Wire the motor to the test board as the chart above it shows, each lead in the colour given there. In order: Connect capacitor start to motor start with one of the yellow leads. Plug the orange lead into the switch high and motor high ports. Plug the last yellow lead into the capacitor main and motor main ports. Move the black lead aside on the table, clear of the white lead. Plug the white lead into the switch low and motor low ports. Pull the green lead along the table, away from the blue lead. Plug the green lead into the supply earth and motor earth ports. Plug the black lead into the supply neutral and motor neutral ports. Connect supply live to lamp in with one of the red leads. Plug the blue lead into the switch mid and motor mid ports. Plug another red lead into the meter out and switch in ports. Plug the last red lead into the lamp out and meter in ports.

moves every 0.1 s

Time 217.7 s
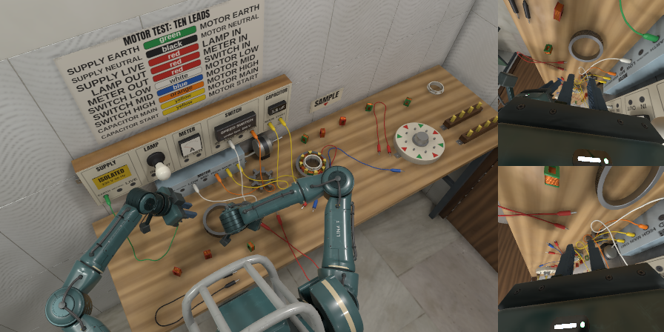C556 R500789401525582552410499544026e558727390 L455774394550582529450500587026e394735310

Re502500500
hold
hold
B497501500
B488505500
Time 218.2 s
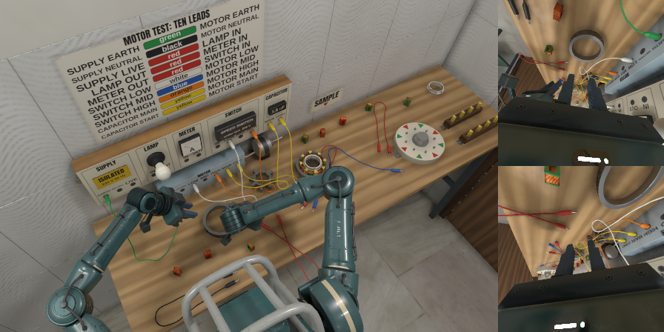C556 R501789401525582552410499544026e558727390 L455774394550582528451500587026e395735311

B475511499
L500498498 B463517498
B453521498
B447524498
